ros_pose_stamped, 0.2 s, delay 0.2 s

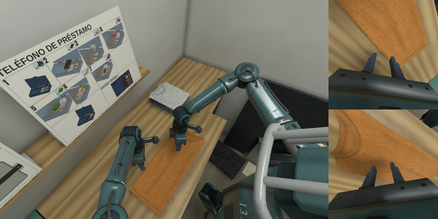R 418 -114 70, -8 13 -99, -68 72 15, 39. L 488 63 71, -22 7 -97, -66 73 20, 38. Base. Camera 241 219 825, 38 -49 -79, -78 -62 0
right_pose: {position: {x: 0.4175, y: -0.1142, z: 0.0703}, orientation: {x: 0.365, y: -0.928, z: -0.078, w: 0.013}}
right_gripper: {position: 0.0392}
left_pose: {position: {x: 0.4875, y: 0.0632, z: 0.0709}, orientation: {x: 0.362, y: -0.925, z: -0.072, w: 0.092}}
left_gripper: {position: 0.0376}
base: {forward: 0.0000, left: 0.0000, turn_left: 0.000}

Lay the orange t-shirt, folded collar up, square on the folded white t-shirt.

right_pose: {position: {x: 0.3862, y: -0.0852, z: 0.0643}, orientation: {x: 0.247, y: -0.967, z: -0.053, w: -0.030}}
right_gripper: {position: 0.0443}
left_pose: {position: {x: 0.4823, y: 0.0306, z: 0.0645}, orientation: {x: 0.248, y: -0.965, z: -0.046, w: 0.067}}
left_gripper: {position: 0.0416}
